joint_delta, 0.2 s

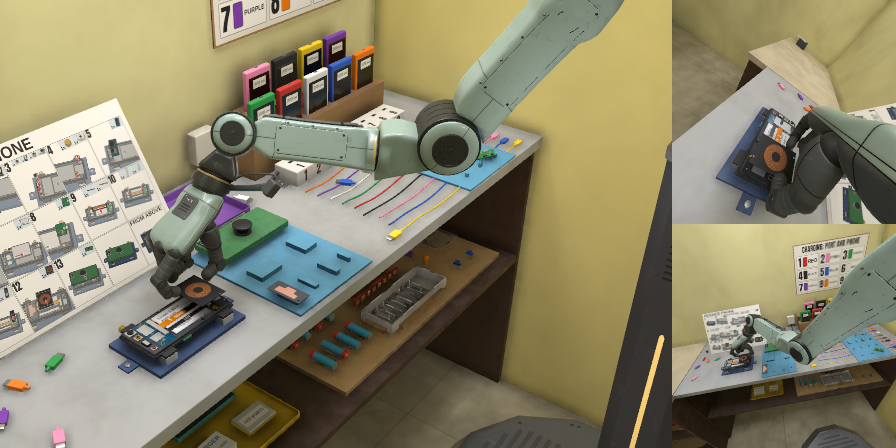R joints -35 29 67 29 -71 -51, 551 455 54, 1 1 -100, 13 99 2, 30, tips 22 23 130, 22 89 131, 8 54 76, -13 51 68. Torso joints 682. Camera -282 1248 874, 48 -70 -52, -82 -57 1

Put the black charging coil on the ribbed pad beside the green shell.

R539459569509454485485t500507498i501494498m500500500r500500500
